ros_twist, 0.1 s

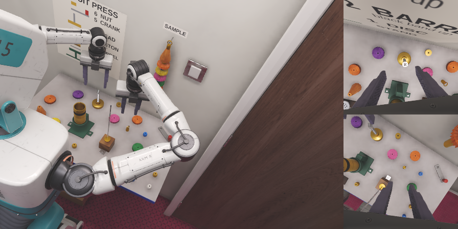R 448 -215 220, 10 5 -99, 38 -93 -1, 42. L 560 4 160, -1 1 -100, 35 -94 -1, 76. Base. Camera -226 -420 1091, 65 3 -76, 33 -91 24

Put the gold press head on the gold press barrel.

right_twist: {linear: {x: 0.055, y: -0.216, z: -0.061}, angular: {x: 0.04, y: -0.10, z: 0.46}}
right_gripper: {position: 0.042}
left_twist: {linear: {x: 0.016, y: -0.031, z: -0.043}, angular: {x: 0.01, y: 0.00, z: 0.25}}
left_gripper: {position: 0.076}
cmd_vel: {linear: {x: 0.000, y: 0.000}, angular: {z: 0.00}}
